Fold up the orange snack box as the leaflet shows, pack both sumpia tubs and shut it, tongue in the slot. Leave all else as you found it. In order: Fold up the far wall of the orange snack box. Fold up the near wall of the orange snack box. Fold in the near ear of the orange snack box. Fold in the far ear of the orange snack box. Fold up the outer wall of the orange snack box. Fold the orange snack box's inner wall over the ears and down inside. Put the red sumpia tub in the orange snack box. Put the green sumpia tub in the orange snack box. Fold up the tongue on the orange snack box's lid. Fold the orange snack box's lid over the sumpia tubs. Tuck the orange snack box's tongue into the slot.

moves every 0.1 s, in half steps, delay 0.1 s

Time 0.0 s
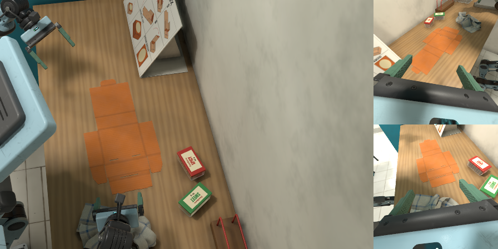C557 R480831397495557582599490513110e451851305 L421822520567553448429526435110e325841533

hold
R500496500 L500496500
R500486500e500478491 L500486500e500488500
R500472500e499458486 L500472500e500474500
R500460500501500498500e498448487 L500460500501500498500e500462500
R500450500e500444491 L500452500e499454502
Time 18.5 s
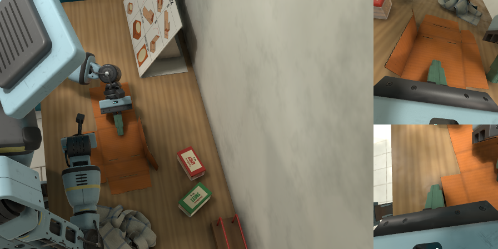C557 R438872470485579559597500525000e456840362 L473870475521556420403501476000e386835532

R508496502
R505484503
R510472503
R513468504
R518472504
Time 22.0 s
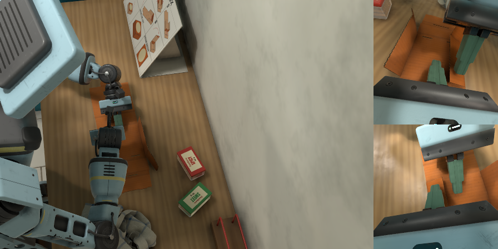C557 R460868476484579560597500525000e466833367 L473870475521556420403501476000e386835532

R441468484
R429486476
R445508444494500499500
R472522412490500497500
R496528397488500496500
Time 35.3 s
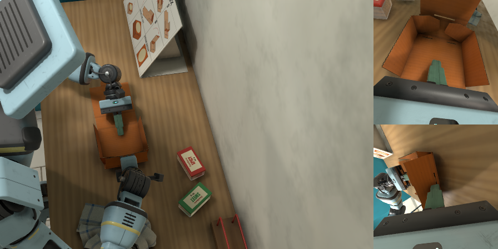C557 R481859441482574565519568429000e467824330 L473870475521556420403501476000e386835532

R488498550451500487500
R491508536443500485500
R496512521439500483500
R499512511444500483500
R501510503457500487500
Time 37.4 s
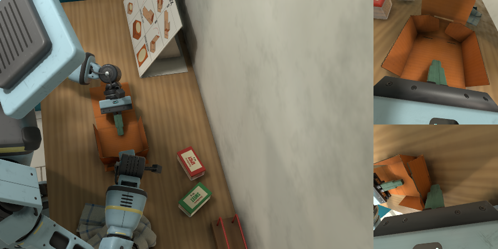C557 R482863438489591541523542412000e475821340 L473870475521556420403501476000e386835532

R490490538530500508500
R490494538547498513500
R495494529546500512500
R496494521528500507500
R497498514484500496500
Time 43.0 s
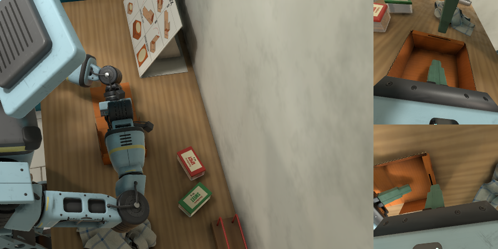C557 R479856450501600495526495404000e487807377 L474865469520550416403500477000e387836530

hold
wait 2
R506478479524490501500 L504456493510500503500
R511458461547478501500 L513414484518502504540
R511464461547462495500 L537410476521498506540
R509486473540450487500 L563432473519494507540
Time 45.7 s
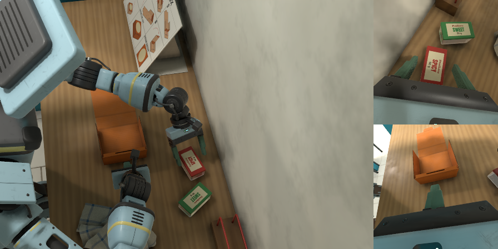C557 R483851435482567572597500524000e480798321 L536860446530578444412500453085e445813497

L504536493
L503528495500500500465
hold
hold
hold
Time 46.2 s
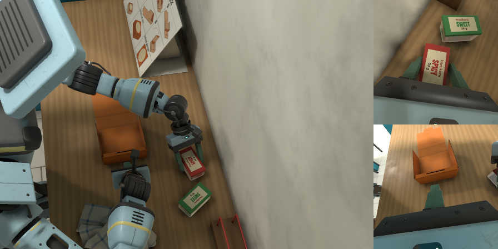C557 R483851435482567572597500524000e480798321 L536866445530577444412500453059e446813493

hold
hold
L500488500
L500464500500500500490
L496440504500496500500
L484424510500486500500
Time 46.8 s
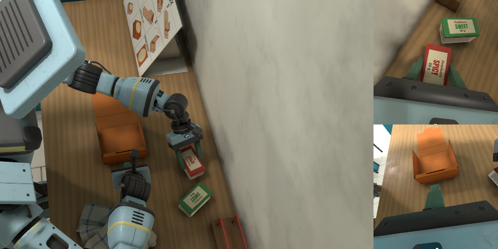C557 R483851435482567572597500524000e480798321 L536863445530577444412500453058e446813495

L470424514500476500500e470528552
L453450521500466500500e453544550
L444478528497454501500
L432490533497446501500
L416496538500440500500
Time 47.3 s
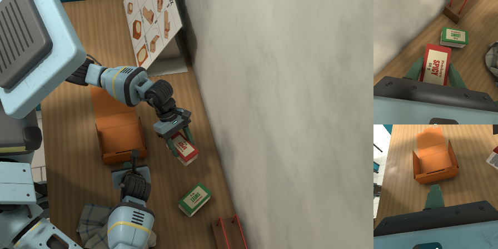C557 R483851435482567572597500524000e480798321 L527848450544578455428500431057e435822508

L402496540500434500500e412562514
L394498538500432500500e412558501
L395496535500438500500e445518535
L411498527500450500500e497458586
L421500523500458500500e536414603
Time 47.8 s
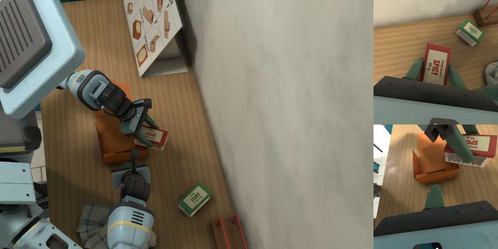C557 R482851435482567572597500524000e480798321 L500846460562577487479500402057e414835516

L427508521499462502500e550400583
L429522521500464504500e555402556
R498502499 L431532521501464503500e555414532
L448528519501472503500e542440514
L477516511501486503500e521472502
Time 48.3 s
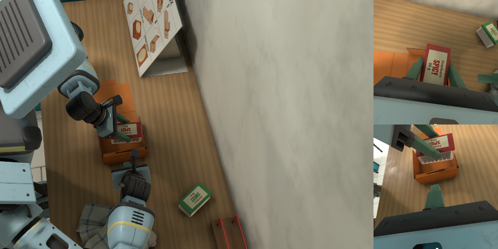C557 R483851435482567572597500524000e480798321 L480850466563577509516499401057e426811535

hold
hold
hold
hold
L499542502e525470499
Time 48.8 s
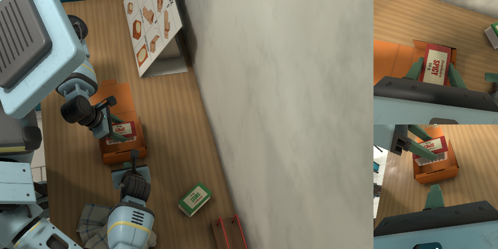C557 R482851435482567572597500524000e480798321 L477852467562578514522500402057e429808535

L498578504e549442491
L500564504500498500500e540454487
L500530500e521476488
L498516499e513486491
L498514499500500500515e511492492
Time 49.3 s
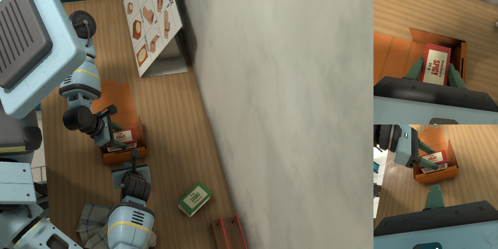C557 R483851435482567572597500524000e480798321 L477864467562577514523500403057e436799533

L501508498500500500510e507496495
hold
hold
L500494500
L500466500
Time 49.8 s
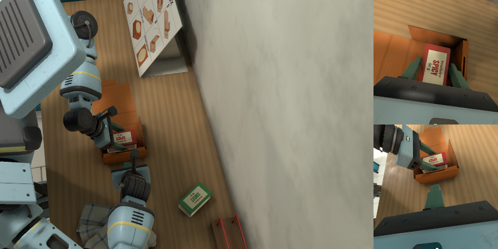C557 R482851435482567572597500524000e480798321 L476866467562577514523500403067e438798532

R508498497500504500540 L498436504500502500500
R547494483497524501540 L493424528501508503500e490440542
R589490466495546502540 L487428556501514507500
R611486457495558502540 L478456588501522512500
R612488455495560502540 L471488611499530515460e380432610
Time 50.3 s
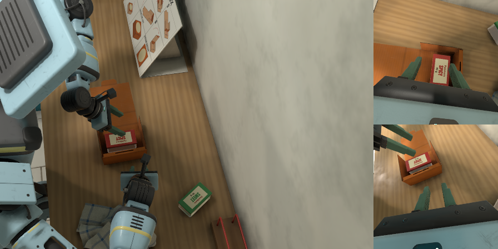C557 R496849430499569573600501500036e479796318 L475849475560579509514501401067e435786541

R612488455493560501540 L470504622499532515460e359434599
R611486453493560501527 L470502622500532513460e354440577
R608488454495558502500 L470502617500530513460e360448555
R601498454495554502500 L470504610499528515465e381462532
R589520466496546500500 L482500572500520509500
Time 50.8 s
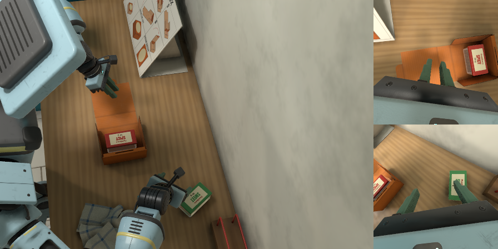C557 R526846417535573559585502448085e477795314 L466850508549587493485500401013e399770565

R571552479496534500500 L494500526
R543546490497520501500
R515520496 L503500499
hold
hold
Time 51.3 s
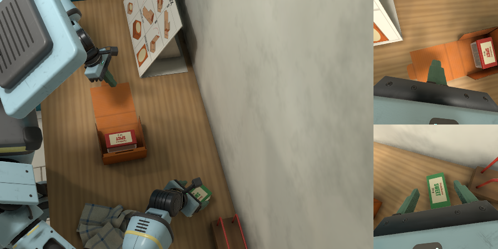C557 R539853412546574548572501430085e478800319 L465849514546588490479500402000e389767567

hold
hold
hold
L500498500
hold
hold
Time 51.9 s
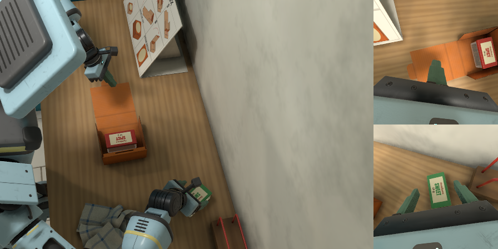C557 R538854413546574548572500431085e478800319 L465849514546588490479500402000e389767567

hold
R506522505
R513544511
R510548512500498500500
R507538508
R506534505e504510515
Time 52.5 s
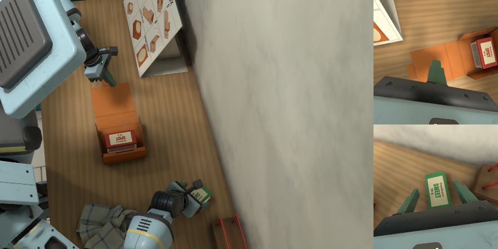C557 R540861414546574549572500431085e478803322 L465849514546588490479500402000e389767567

R506532505500500500465
R504520504
hold
hold
hold
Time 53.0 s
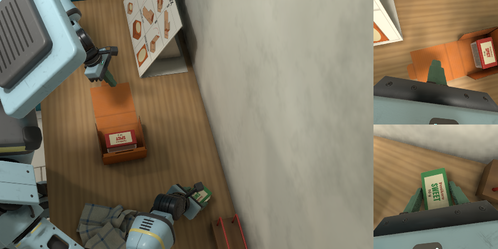C557 R541867416546574549573500431058e478805325 L465849514546588490479500402000e389767567

hold
R500496500
R500474500500500500490
R499448502
R487424513500504500500 L500500500
R469412531500508500500
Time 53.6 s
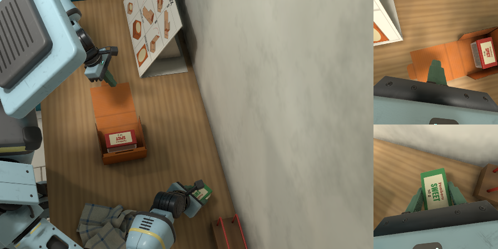C557 R541862415546574549573500431057e479803324 L465849514546588490479500402000e389767567

R445436557498514499500e516502526
R425470579500518500500e517526555
R415490589500520500500e512546578
R414496591500520500500e508552591
R412498590500520500500e504552605
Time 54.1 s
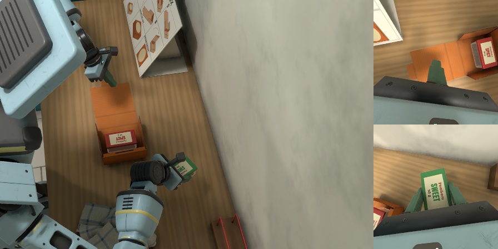C557 R525848432552574542563500422057e482807334 L465849514546588490479500402000e389767567

R412498590500522500500e501544614
R412496590500522500500e512512623
R412498590500520500500e521482629
R413498589500520500500e513474634
R411498588500520500500e501468641
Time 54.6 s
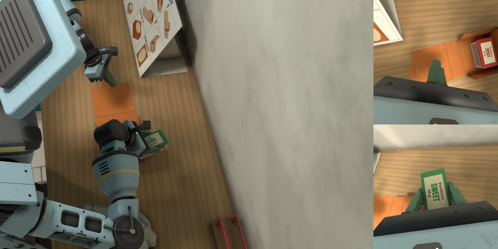C557 R501847457560574531546500411057e485813365 L465849514546588490479500402000e389767567

R411498588500520500500e490454645
R414500587500520500500e475444644
R420520579499518502500e460452630
R434534565499516502500e454466605
R462524537e470482559
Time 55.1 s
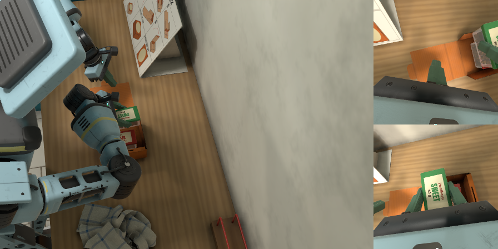C557 R478849481565574519528500404057e480802404 L465849514546588490479500402000e389766567

R487508512502502501500
hold
hold
R500542504e493496510
R499580506e482510513
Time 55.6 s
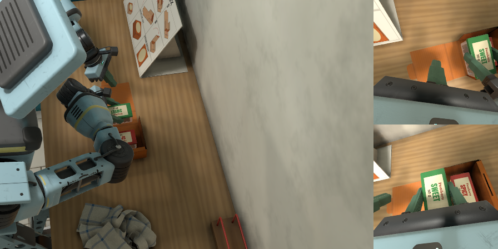C557 R473852485565574516524500403057e476800411 L465849514546588490479500402000e389767567

R499568502e484520505
R501538494
R504516484
R504506478
R504502478
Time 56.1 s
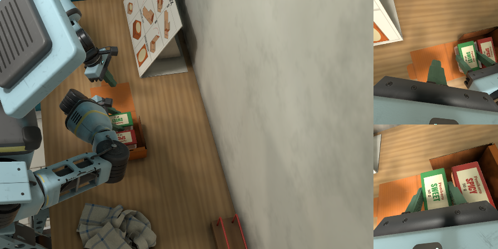C557 R474866485565574516524500403057e474803412 L465849514546588490479500402000e389767567

R506502479500500500515
R504502487500500500506
hold
hold
hold
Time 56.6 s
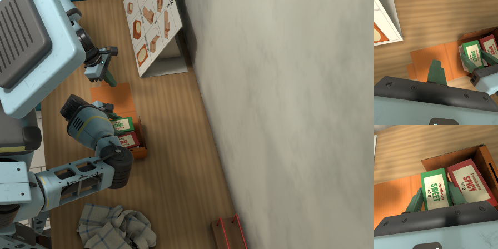C557 R474867480565574517524501403057e476803408 L465849514546588490479500402000e389767567

hold
R500494500
R500466500e511476505
R501436498500498500500e525444508
R502426492500484500500e538432490
